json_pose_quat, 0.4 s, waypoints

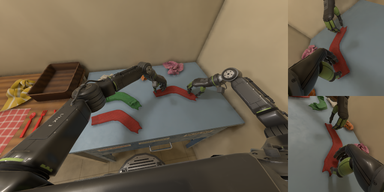R 470 -399 857, 0 1 -100, 66 75 1, 32, tips 15 23 125, 21 71 125, 4 70 126, -12 71 122, -28 73 109. L 530 -180 855, -1 0 -100, -20 98 1, 32, tips 15 -23 124, 21 -70 126, 4 -70 126, -13 -71 122, -28 -73 109. Base. Head -8 52. Camera 98 -14 1374, 61 -8 -79, -14 -99 0
{"right": {"position": [0.470, -0.399, 0.857], "rotation": [0.002, -0.355, -0.935, -0.006], "gripper": 0.032, "thumb": [0.015, 0.023, 0.125], "index": [0.021, 0.071, 0.125], "middle": [0.004, 0.070, 0.126], "ring": [-0.012, 0.071, 0.122], "little": [-0.028, 0.073, 0.109]}, "left": {"position": [0.530, -0.180, 0.855], "rotation": [0.003, 0.102, -0.995, -0.003], "gripper": 0.032, "thumb": [0.015, -0.023, 0.124], "index": [0.021, -0.070, 0.126], "middle": [0.004, -0.070, 0.126], "ring": [-0.013, -0.071, 0.122], "little": [-0.028, -0.073, 0.109]}, "base": [0.000, 0.000, 0.000], "head": [-0.141, 0.909]}

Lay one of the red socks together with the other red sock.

{"right": {"position": [0.466, -0.401, 0.837], "rotation": [0.004, -0.355, -0.935, -0.011], "thumb": [0.015, 0.023, 0.124], "ring": [-0.013, 0.071, 0.122]}, "left": {"position": [0.529, -0.181, 0.836], "rotation": [0.002, 0.103, -0.995, 0.005], "thumb": [0.015, -0.023, 0.125], "middle": [0.004, -0.071, 0.126]}}
